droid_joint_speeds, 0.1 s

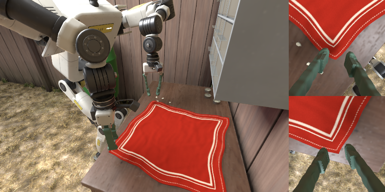R joints -22 134 30 109 -52 13 110, 531 -433 60, 0 0 -100, 57 -82 0, 31. L joints 132 -5 -104 88 -70 7 -54, 529 -74 76, 6 -11 -99, -85 -53 1, 31. Torso joints 382. Camera 812 -693 463, -41 75 -51, 89 46 -3

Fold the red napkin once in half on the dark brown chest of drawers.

[-0.06, -0.02, -0.05, -0.02, 0.11, -0.07, -0.28, 0.75, -0.17, -0.12, -0.06, -0.10, -0.06, -0.27, 0.64, 0.75, 0.000]
